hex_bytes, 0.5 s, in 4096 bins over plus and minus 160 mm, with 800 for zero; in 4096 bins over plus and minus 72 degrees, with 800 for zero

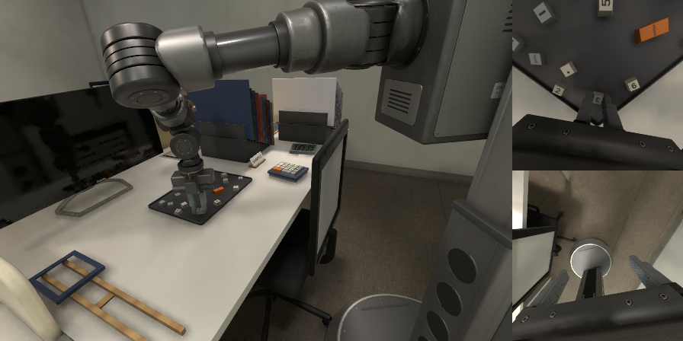R 589 151 833, 0 100 0, 100 0 7, 110. L -194 417 625, 0 100 0, 100 0 4, 18. Camera 1184, -3 43 90, 100 6 0

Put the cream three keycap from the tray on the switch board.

80080080080080080000089A89766D7FF80085DDC6
